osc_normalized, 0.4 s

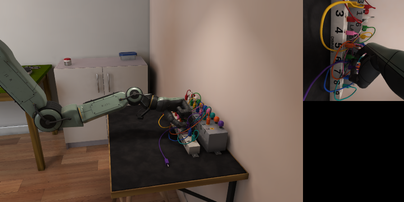R 817 -75 69, 47 -72 -51, 88 44 19, 0, tips 21 42 129, 27 67 132, 8 54 75, -14 52 68. Base. Camera 443 -872 529, 24 90 -38, 97 -25 0

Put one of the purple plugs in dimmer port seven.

[-0.008, 0.007, -0.003, 0.044, 0.000, -0.030, 1.00, 0.005, 0.041, -0.036, 0.011, -0.038, -0.037, 0.000, 0.000, 0.000, 0.000, 0.000, 0.000, 0.000, 0.000, 0.000]
